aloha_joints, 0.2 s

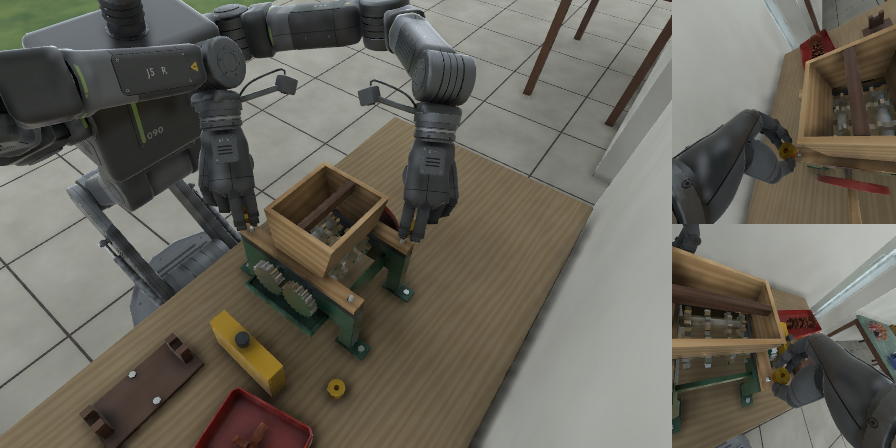R joints 138 19 -103 122 96 -99 135, 400 -75 963, 0 0 -100, 77 -64 0, 19, tips 15 30 124, 25 63 126, 6 63 125, -10 42 56, -22 41 51. L joints 113 30 -91 75 108 -62 -15, 615 76 961, 0 0 -100, -52 85 0, 18, tips 15 -31 124, 24 -65 125, 6 -63 125, -10 -43 56, -22 -42 51. Torso joints 176. Base. Camera 781 -344 1455, -39 53 -76, 78 62 3
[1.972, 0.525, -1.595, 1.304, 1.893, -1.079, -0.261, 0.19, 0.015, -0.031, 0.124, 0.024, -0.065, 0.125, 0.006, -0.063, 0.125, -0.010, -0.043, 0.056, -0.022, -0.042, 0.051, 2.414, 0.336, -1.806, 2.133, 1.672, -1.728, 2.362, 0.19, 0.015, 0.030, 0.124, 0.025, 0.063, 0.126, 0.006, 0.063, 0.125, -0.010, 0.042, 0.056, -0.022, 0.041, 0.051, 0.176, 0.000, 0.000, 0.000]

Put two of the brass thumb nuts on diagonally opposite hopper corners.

[1.956, 0.525, -1.602, 1.320, 1.881, -1.055, -0.250, 0.04, 0.017, -0.050, 0.117, 0.022, -0.053, 0.122, 0.005, -0.053, 0.121, -0.010, -0.043, 0.056, -0.022, -0.042, 0.051, 2.418, 0.292, -1.857, 2.109, 1.691, -1.702, 2.432, 0.04, 0.018, 0.051, 0.117, 0.022, 0.051, 0.122, 0.005, 0.053, 0.121, -0.010, 0.042, 0.057, -0.021, 0.041, 0.052, 0.176, 0.000, 0.000, 0.000]
